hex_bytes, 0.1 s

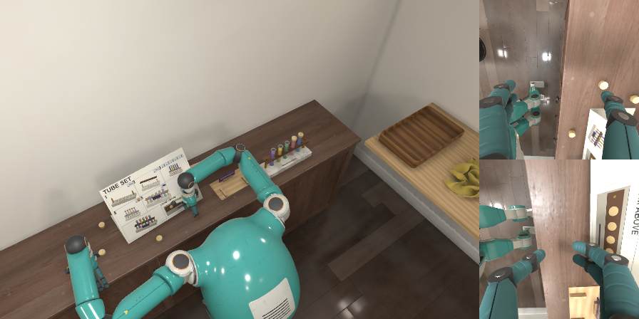R -205 1477 898, 0 100 -1, -56 1 83, 42, tips 0 -30 145, 12 29 147, -12 29 147. L -545 1406 570, 1 100 1, -57 0 82, 126, tips 0 75 145, 12 -74 147, -12 -74 147. Base. Camera 2382, 1 77 63, 100 -2 0

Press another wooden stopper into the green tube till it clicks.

9667E783F800800800AC5800800800800800800800800800800800800800800800000800800800800800800800800800800800800
